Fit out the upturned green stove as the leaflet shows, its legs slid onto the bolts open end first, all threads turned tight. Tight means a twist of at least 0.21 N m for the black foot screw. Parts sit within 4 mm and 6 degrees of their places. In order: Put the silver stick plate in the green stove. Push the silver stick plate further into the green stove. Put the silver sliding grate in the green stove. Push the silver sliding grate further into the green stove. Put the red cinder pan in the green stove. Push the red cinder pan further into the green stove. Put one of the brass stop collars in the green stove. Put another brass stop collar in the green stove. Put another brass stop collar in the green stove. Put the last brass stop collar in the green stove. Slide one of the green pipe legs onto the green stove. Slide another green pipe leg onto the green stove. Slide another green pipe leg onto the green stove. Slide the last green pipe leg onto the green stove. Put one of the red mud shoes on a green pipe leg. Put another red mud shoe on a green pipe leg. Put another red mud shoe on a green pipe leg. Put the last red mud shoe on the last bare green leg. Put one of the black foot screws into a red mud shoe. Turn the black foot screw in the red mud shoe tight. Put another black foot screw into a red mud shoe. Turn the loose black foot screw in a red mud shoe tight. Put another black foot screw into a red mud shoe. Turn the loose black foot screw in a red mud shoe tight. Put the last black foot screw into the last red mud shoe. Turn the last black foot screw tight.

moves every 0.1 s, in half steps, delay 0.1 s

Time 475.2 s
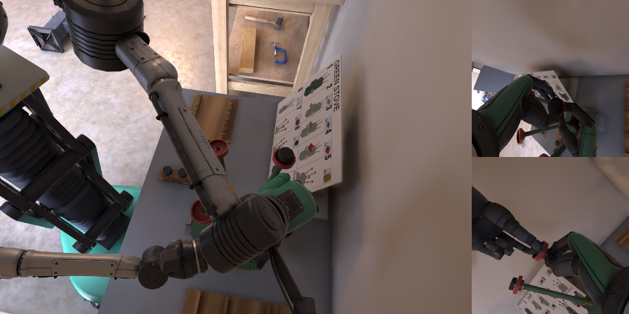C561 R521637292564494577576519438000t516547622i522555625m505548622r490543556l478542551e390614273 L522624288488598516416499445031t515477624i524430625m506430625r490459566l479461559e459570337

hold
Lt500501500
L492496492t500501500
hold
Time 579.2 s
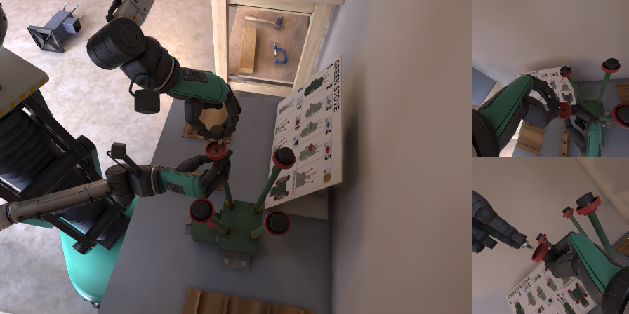C561 R499638326577502564563481425000t516545622i525551626m505542619r490543556l478542551e370629285 L494617328512598484406506466019t517470624i524435625m505435625r490457556l478458551e475563411

L494496496
L494496494m500517493
L494496494t504465484i497519493
Lm501516493
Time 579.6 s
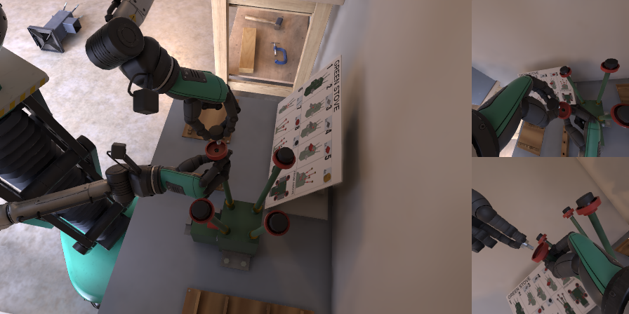C561 R499638326577502564563481425000t516545622i524550626m505542619r490543556l478542551e370629285 L494617328511598484406505466019t517470624i524435625m505435625r490457556l478458551e475563411

hold
Lt503466485
Le502484500
Rt504529484e496500490 Lt502467485i496518493m499515493e502468496
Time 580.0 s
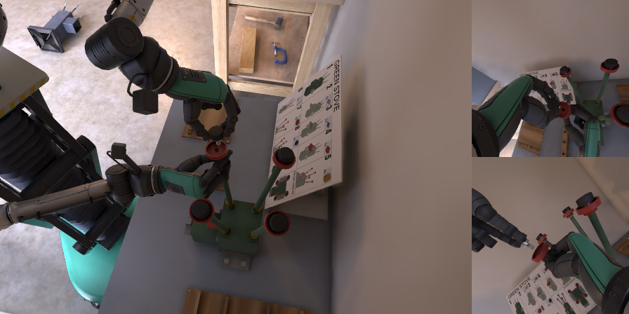C561 R499638326577502564563481425000t516545622i524550626m505542619r490543556l478542551e370629285 L494617328511598484406505466020t518470624i525435625m507435625r490457556l478458551e475562411

L496496496500500500500t502467486e500462494
Re496496490 Le500454492
Lt502466485e500458492
L496494496i498519493e498446486
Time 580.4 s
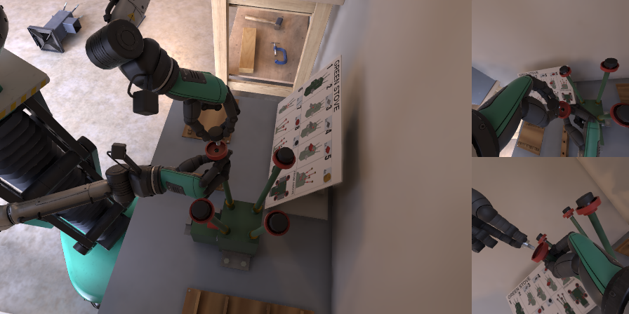C561 R499638325577502564563481425000t516545622i524550626m505542619r490543556l478542551e370629285 L494617328511598484406505466020t518470624i523435625m507435625r490457556l478458551e475553409

Le496446484
Lt501465484m499516493e494450484
Le494456486
hold
